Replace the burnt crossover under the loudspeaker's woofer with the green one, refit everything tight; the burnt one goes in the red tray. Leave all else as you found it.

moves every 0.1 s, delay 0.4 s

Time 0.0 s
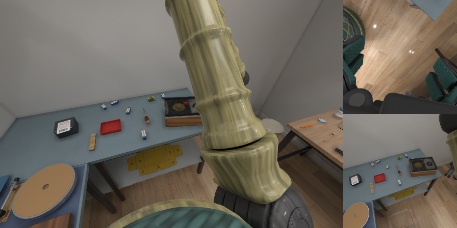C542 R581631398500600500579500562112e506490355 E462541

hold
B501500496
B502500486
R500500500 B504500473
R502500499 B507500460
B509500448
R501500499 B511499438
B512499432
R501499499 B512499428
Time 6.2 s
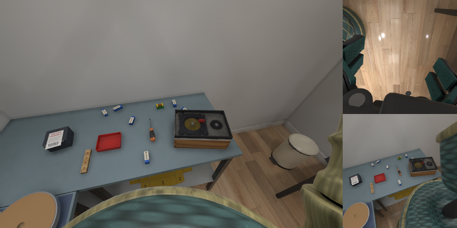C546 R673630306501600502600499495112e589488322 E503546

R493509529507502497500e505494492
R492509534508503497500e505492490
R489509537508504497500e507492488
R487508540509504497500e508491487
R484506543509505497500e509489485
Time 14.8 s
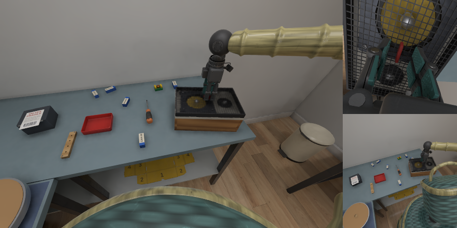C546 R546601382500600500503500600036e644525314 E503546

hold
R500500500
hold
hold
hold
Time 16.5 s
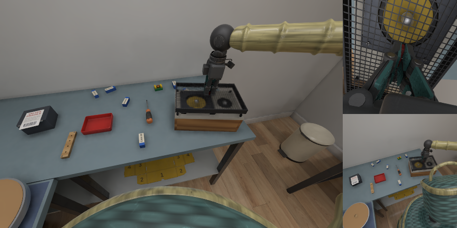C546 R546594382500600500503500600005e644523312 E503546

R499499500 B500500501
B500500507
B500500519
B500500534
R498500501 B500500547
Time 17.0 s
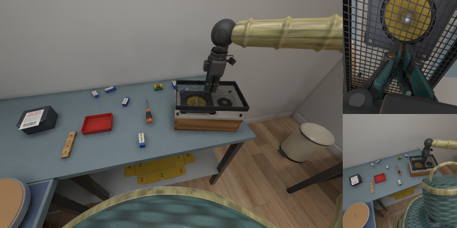C546 R546592382500600500503500600005e644522312 E503546

R497499501 B500500557
B500500565
R498499500 B500500571
B500500574
B500500574
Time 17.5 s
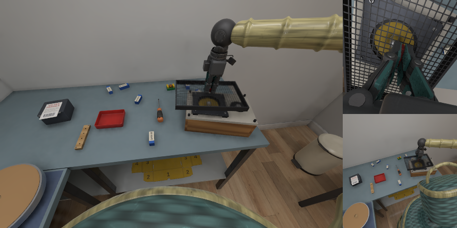C546 R546592382500600500503500600005e646522309 E503546

B500500571
B500500566
B500500557
R500499499 B500500546
R501499499 B500500534
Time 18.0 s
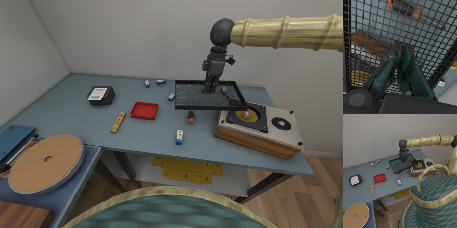C546 R546592382500600500503500600005e643522312 E503546

R502499499 B500500521
hold
R501499499
R501499499
hold
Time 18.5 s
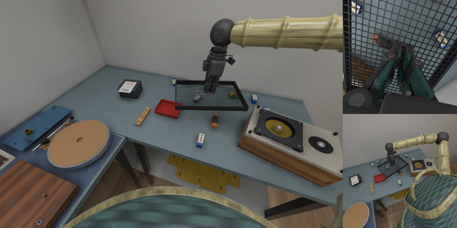C546 R546592382500600500503500600005e644522311 E503546

hold
R487499501500501500500
R473499502
R459499503500502500500e472492522
R451499503500503500500e466492526
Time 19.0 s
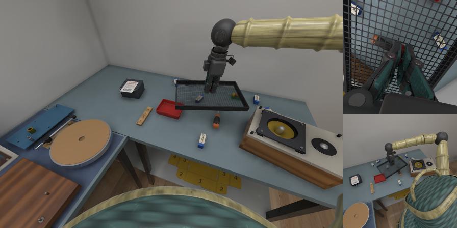C546 R546592382500600500503500600005e644522312 E503546

R448500503500503500500e461491527
R446500504501503500500e458491526
R445499504501503500500e457492524
R445499504500503501500e456493523
R445499504500503501500e455494521
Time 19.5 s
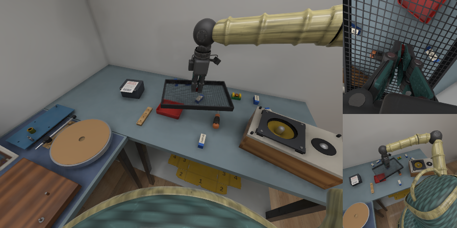C546 R528592383500600499507501600005e632519321 E503546

R446499504501503500500e453495520
R445499504501503500500e453496518
R445499504500503501500e452497516
R446500504500503501500e452498514
R446500504501503500500e451500513
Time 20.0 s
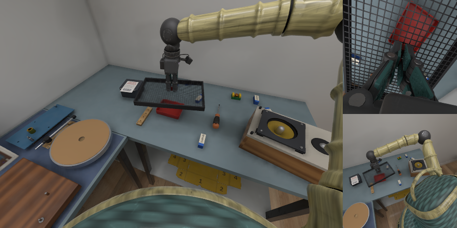C546 R498592385500600499513500599005e608514334 E503546

R446499504501504500500e450501512
R445499504e450502509
R446499505501503501500e450504507
R446499504501504501500e449506506
R446499504500503501500e449506504
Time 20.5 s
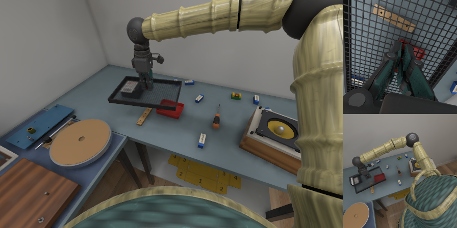C546 R468592387501600500519500598005e581513342 E503546

R446499504500503500500e447507502
R447500504501503500500e447509500
R448499504501503501500e449510498
R457499504501503501500e458510497
R468501503
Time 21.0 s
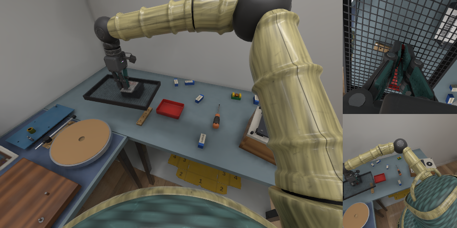C546 R439592389500600499525501597005e552516346 E503546

R480506503501501500500
R489508502
R496505501
R500501500
hold
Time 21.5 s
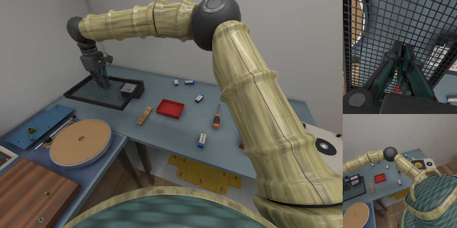C546 R416593391500600500530500596005e527521345 E503546

hold
R499512498495500502500
R499524495490500503500
R499530496490500503500e504530513
R499527498493500502500
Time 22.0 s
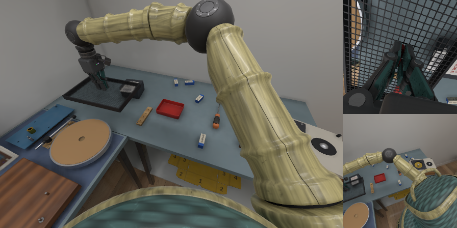C546 R414595391500600500530500595005e524522345 E503546

R500525499496500502500
R501524500497501501500
R501522503498501501500
R501518506498500501500
R503512508
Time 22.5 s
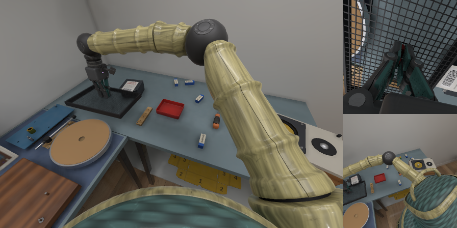C546 R413609390496599486529514594005e525535350 E503546

R504508510e501510503
R503507509503500499500e500507502
R502510506505500498500e499500499
R501513501508500498500
R499513497509500497500
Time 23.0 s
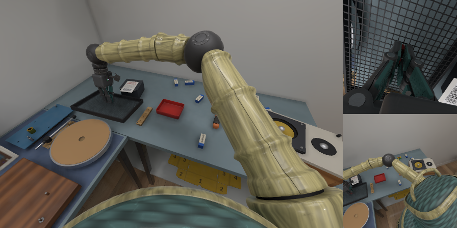C546 R414618392495598483530518594005e525540352 E503546

R499513496509500497500
R499512497507500498500
R500511498
R500509499
R500505500500500500500
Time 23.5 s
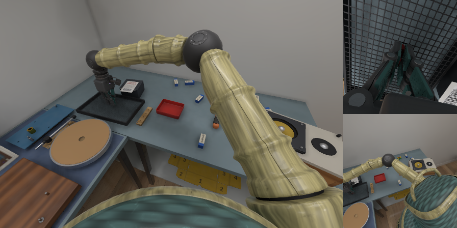C546 R415625394499600495530505595005e524540351 E503546

hold
hold
R500501499500500500524
hold
hold
hold
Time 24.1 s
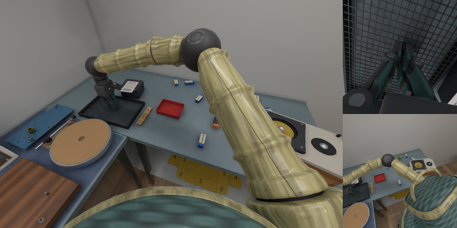C546 R415629394500600500530500595005e522539351 E503546

R500487500e502495499
R500465500e503484496
R501449500e505477494
R502445499e506475493
R512453499500497500530e514475494
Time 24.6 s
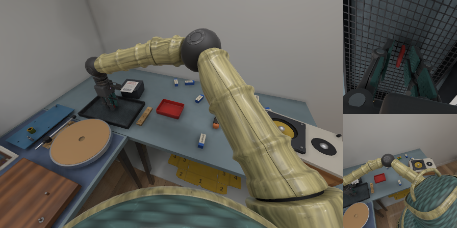C546 R415629393500600500530500595030e523538350 E503546

R527464497500492500500e529477498
R541477493500487500500e543483502
R549489492500485500500e552487503
R552499491499484500500e554493503
R552501491499483500500e554495502
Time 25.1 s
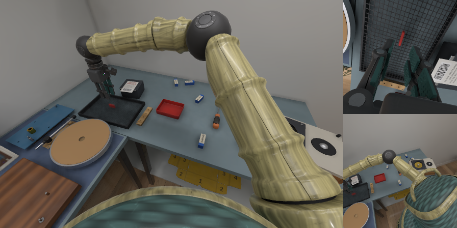C546 R417606393500600500529500596034e527527348 E503546

R554501491499483499500e555498500
R555500491499484499500e554498497
R554500491499484500500e554500495
R554500491499484500500e554501493
R554500490500484499500e553503491
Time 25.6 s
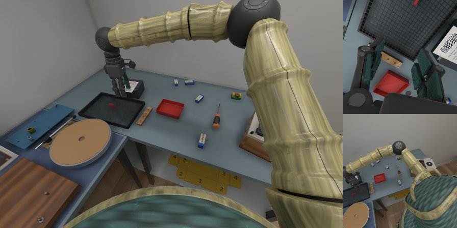C546 R442600389499600501501499600060e554520348 E503546

R554501490500484499500e552504489
R553501491499484499500e552505487
R554500491499483500500e551506485
R554501491499483500500e551508483
R554500491499484499500e549508481
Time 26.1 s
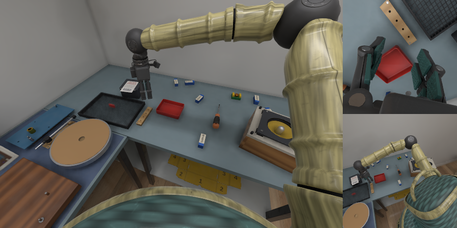C546 R471600384500600501471499596060e584520345 E503546

R554501491500484499500e548509479
R553500491500484500500e548509476
R553500491499484500500e547510474
R553500491499484499500e544513474
R553501491500484499500e544514471
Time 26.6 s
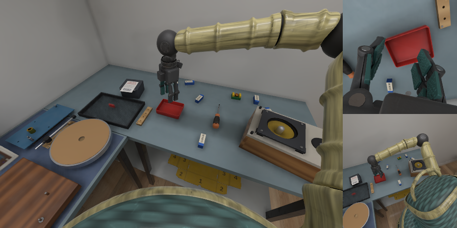C546 R501600379500600500444500583060e612523337 E503546

R553500491500484500500e543514468
R554500491499484499500e540513467
R553500491499484499500e538514466
R550504492500484500500e535516466
R548510492500484500500e532520468
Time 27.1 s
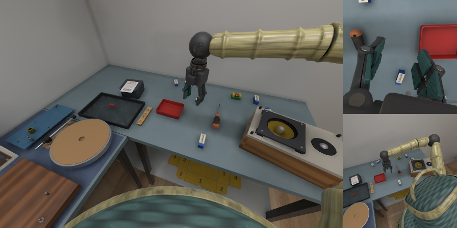C546 R530600374499600501421499562060e638530322 E503546

R537523494500488499500e524520477
R520539496e512519491
R506538498e504515500
R500519500
R500503500500500500500
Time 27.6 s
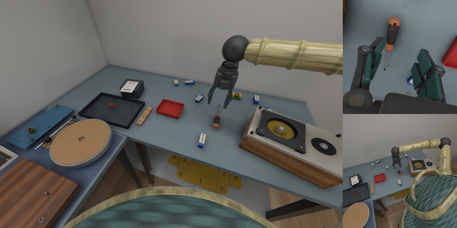C546 R560603370499600500406499533060e661541301 E503546

hold
R499500500
hold
hold
R497499500
